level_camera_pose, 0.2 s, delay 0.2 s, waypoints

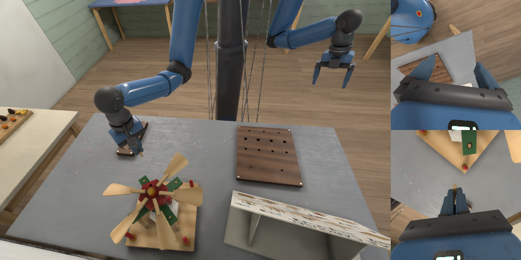R -250 521 373, 2 100 -2, -73 0 -68, 9. L 522 488 645, 9 98 -17, 78 -18 -60, 94. Base. Camera 721, -6 76 65, 100 8 0
R437630343502600498427500432009 L631622411509598483578482440094 B500500500

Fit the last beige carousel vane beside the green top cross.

R448623322502600497415500447000
